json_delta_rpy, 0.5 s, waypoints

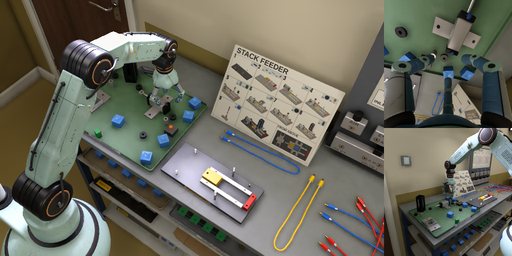R 559 17 1011, 0 1 -100, 98 -22 0, 61, tips 0 -39 146, 33 19 146, -34 20 146. Base. Camera -181 -621 2104, 49 35 -80, 57 -82 -1

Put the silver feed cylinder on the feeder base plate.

{"arm": {"position": {"x": 18.7, "y": 56.1, "z": -25.0}, "rotation": {"roll": -0.1, "pitch": -0.3, "yaw": 9.1}, "thumb": {"thumb_x": 0.0, "thumb_y": -0.1, "thumb_z": 0.0}, "index": {"index_x": 0.1, "index_y": 0.1, "index_z": -0.1}, "middle": {"middle_x": -0.2, "middle_y": 0.1, "middle_z": -0.1}}}
